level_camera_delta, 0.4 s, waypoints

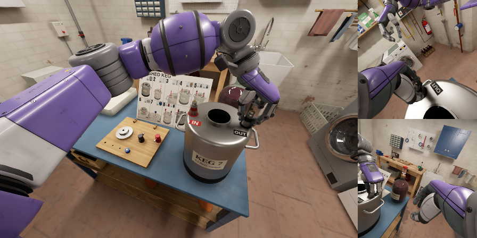R 405 130 138, -25 93 27, 21 -21 95, 20, tips 15 29 125, 24 64 125, 6 64 125, -10 40 66. L 203 234 256, 0 100 0, -89 0 45, 16, tips 16 -31 125, 24 -61 126, 6 -62 125, -10 -42 56. Base. Head 18 43. Camera 522, 0 68 74, 100 0 0

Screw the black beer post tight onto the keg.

R500500500500500500499t500500500i500500500m500500500r500500500 L501500499500509500504t499502500i500497500m500497500r500500500 B500500500
